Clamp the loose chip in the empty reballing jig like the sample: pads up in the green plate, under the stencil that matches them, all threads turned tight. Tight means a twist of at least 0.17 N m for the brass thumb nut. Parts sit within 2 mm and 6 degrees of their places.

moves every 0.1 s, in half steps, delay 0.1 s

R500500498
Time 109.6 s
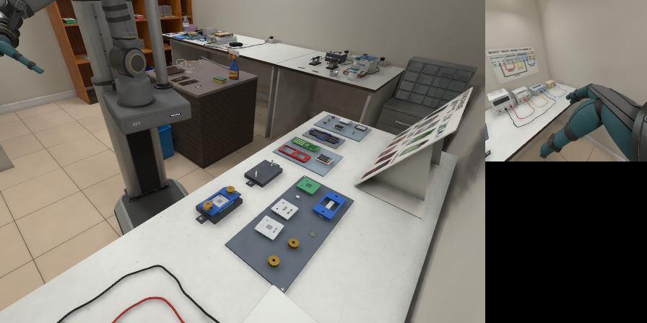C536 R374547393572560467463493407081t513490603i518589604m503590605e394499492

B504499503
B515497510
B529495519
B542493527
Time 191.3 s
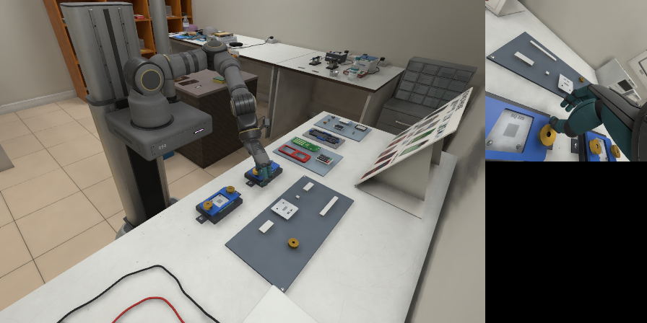C536 R517617393501600499541499409027t521525603i520564605m506565605e478555488

R489502526t488488501
R499502528t492485501
R512502525t496486501
R519502516t500489501
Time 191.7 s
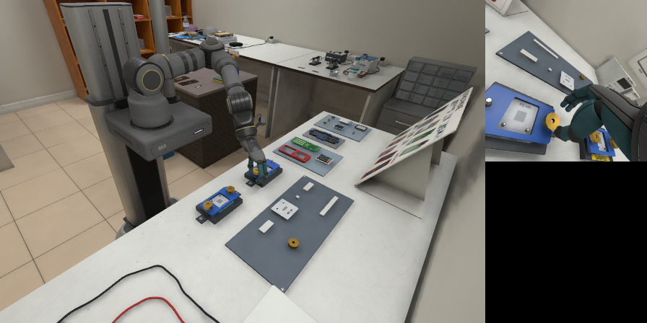C536 R515618397500600499542499409036t506516603i520564605m506565605e475555491

R524500504t503496501
R525500496t506501501
R523500488t506504500
R518500481t506507500
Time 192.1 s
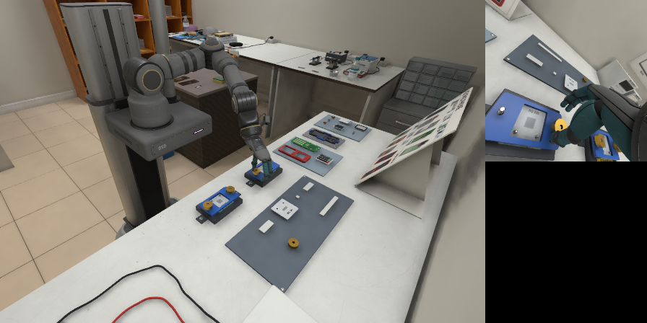C536 R519618398500600499542499409047t510505604i520564605m506565605e476555491

R511500474t505510500
R501500470t503512500
R489498472t500513499
R478498476t496512499e508502487
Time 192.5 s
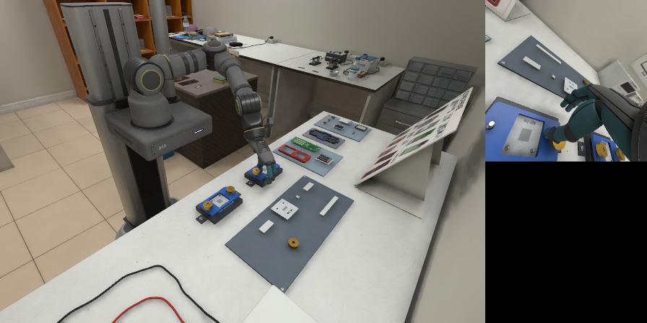C536 R521618395500600500542500409042t519510605i520564605m506565605e477555489

R468500484t494509499
R464502495t492503500
R470502511t490497501
R480502521t491493501
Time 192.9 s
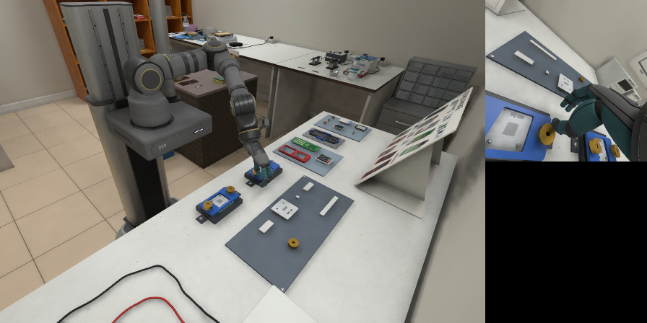C536 R516618393500600499541499409027t515525603i520564605m506565605e478555489

R491502525t493490501
R500502524t497488501
R510500522t500488501
R519500518t503491501
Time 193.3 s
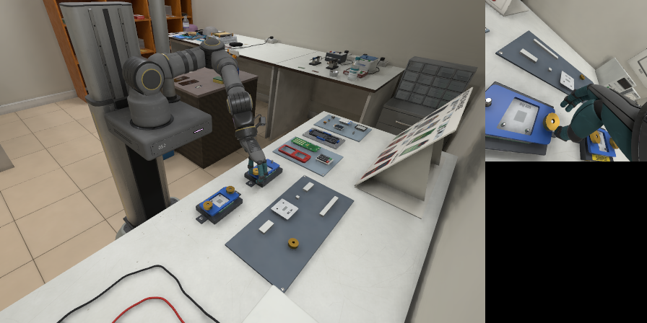C536 R515618398500600499542499409038t506514604i520564605m506565605e475554492

R525500507t505494501
R525500496t506498501
R523500486t505501500
R518500481t504505500
